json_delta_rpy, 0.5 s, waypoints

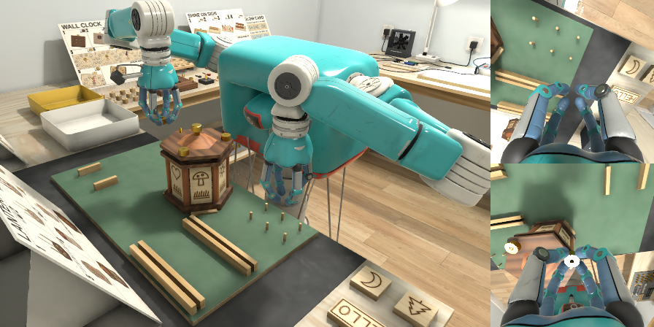R 422 -46 203, 0 -1 -100, -79 -61 1, 18, tips 0 -16 123, 15 0 123, 0 16 123, -16 0 123. L 381 298 147, -1 0 -100, -92 40 1, 17, tips 0 15 123, 15 0 123, 0 -15 123, -15 0 123. Base. Camera 836 662 524, -61 -63 -48, -73 68 2

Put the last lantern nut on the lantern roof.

{"right": {"position": {"x": -41.2, "y": 7.0, "z": -9.2}, "rotation": {"roll": 0.6, "pitch": 0.4, "yaw": 34.8}, "grip": 0.03, "thumb": {"thumb_x": 0.0, "thumb_y": 5.7, "thumb_z": -2.9}, "index": {"index_x": -8.0, "index_y": 0.0, "index_z": -3.6}, "middle": {"middle_x": 0.0, "middle_y": -7.8, "middle_z": -3.6}, "ring": {"ring_x": 8.4, "ring_y": 0.0, "ring_z": -4.2}}, "left": {"position": {"x": -0.1, "y": -0.1, "z": -0.1}, "thumb": {"thumb_x": 0.0, "thumb_y": 0.3, "thumb_z": 0.4}, "index": {"index_x": 0.3, "index_y": 0.0, "index_z": 0.1}, "middle": {"middle_x": 0.0, "middle_y": -0.4, "middle_z": 0.2}, "ring": {"ring_x": -0.5, "ring_y": 0.0, "ring_z": 0.3}}}
